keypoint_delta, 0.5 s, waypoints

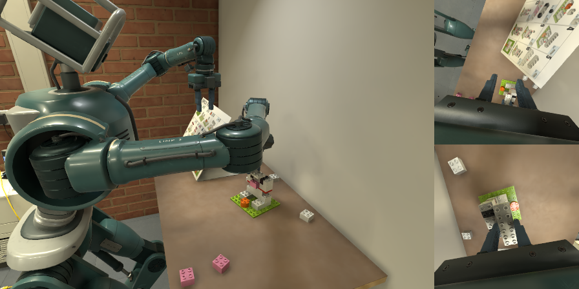R 121 383 696, -1 100 0, -86 -1 -52, 31. L -44 210 848, 0 100 0, 83 0 56, 40. Base. Camera 1287, 0 39 92, 100 0 0

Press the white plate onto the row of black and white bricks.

R538508504492499497512499504 L500500500 B500500500
